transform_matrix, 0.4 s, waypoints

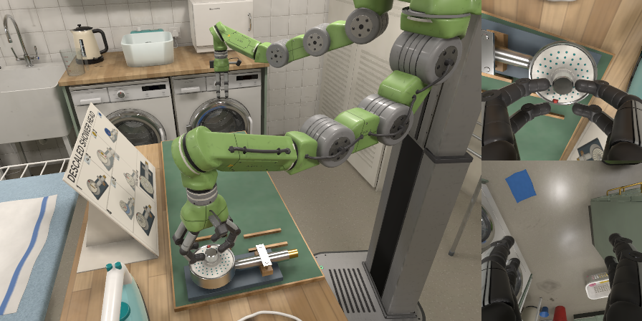R 580 -562 86, 0 0 -100, 0 100 0, 126, tips 18 -74 147, 18 74 147, -18 74 147, -18 -74 147. L 594 449 87, -1 0 -100, 89 45 -1, 30, tips 18 23 130, 18 -23 130, -18 -22 130, -18 22 130. Base. Camera 524 994 653, -1 -85 -53, -100 3 -2
right matrix: -1.000 0.000 -0.002 0.580 0.000 1.000 0.001 -0.562 0.002 0.001 -1.000 0.086; gripper: 0.126; thumb: 0.018 -0.074 0.147; index: 0.018 0.074 0.147; middle: -0.018 0.074 0.147; ring: -0.018 -0.074 0.147
left matrix: -0.450 0.893 -0.007 0.594 0.893 0.450 -0.004 0.449 -0.001 -0.009 -1.000 0.087; gripper: 0.030; thumb: 0.018 0.023 0.130; index: 0.018 -0.023 0.130; middle: -0.018 -0.022 0.130; ring: -0.018 0.022 0.130
base: 0.000 0.000 0.000

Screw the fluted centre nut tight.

right matrix: -1.000 0.000 -0.001 0.580 0.000 1.000 0.002 -0.562 0.001 0.002 -1.000 0.086
left matrix: -0.987 0.162 -0.004 0.603 0.162 0.987 -0.002 0.461 0.003 -0.002 -1.000 0.087; gripper: 0.029; index: 0.018 -0.023 0.131; ring: -0.018 0.023 0.130
